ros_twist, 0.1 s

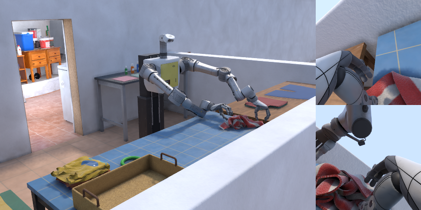R 701 13 70, 78 -12 -61, 61 -9 79, 44, tips 14 20 134, 25 81 136, 6 80 135, -11 81 131. L 872 195 38, 0 0 -100, -87 -49 0, 42, tips 14 -21 134, 25 -80 136, 6 -79 135, -11 -80 131. Base. Camera 1875 -1914 810, -68 68 -28, 71 70 -3

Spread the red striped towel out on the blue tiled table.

right_twist: {linear: {x: 0.053, y: -0.007, z: -0.001}, angular: {x: 0.00, y: 0.00, z: 0.00}}
right_gripper: {position: 0.043}
right_thumb: {thumb_x: 0.000, thumb_y: 0.000, thumb_z: 0.000}
right_index: {index_x: 0.000, index_y: 0.000, index_z: 0.000}
right_middle: {middle_x: 0.000, middle_y: 0.000, middle_z: 0.000}
right_ring: {ring_x: 0.000, ring_y: 0.000, ring_z: 0.000}
left_twist: {linear: {x: 0.001, y: 0.000, z: -0.041}, angular: {x: 0.00, y: 0.00, z: 0.00}}
left_gripper: {position: 0.042}
left_thumb: {thumb_x: 0.000, thumb_y: 0.000, thumb_z: 0.000}
left_index: {index_x: 0.000, index_y: 0.000, index_z: 0.000}
left_middle: {middle_x: 0.000, middle_y: 0.000, middle_z: 0.000}
left_ring: {ring_x: 0.000, ring_y: 0.000, ring_z: 0.000}
cmd_vel: {linear: {x: 0.000, y: 0.000}, angular: {z: 0.00}}
